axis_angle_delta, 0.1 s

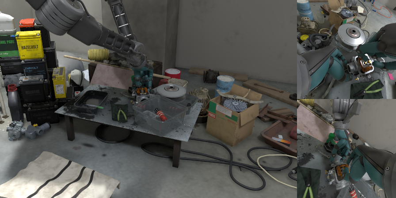R 487 11 110, 0 0 -100, 51 86 0, 6, tips 17 33 106, 18 63 108, 6 44 74, -10 40 66. L 478 63 58, -28 -69 -66, -89 -8 46, 25, tips 15 -19 125, 15 -75 126, 7 -43 74, -10 -40 66. Base. Camera 459 -1126 639, 4 89 -46, 100 -4 2

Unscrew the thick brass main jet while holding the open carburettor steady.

right position: 0.1 -0.1 0.0; gripper: 0.6; thumb: 0.0 0.0 0.0; index: 0.0 0.1 0.0; middle: 0.0 0.0 0.0; ring: 0.0 0.0 0.0
left position: 0.2 -0.7 0.0; rotation: -0.52 0.40 0.75 0.1; gripper: 2.5; thumb: 0.0 0.0 0.0; index: 0.0 0.0 0.0; middle: 0.0 0.0 -0.1; ring: 0.0 0.0 0.0
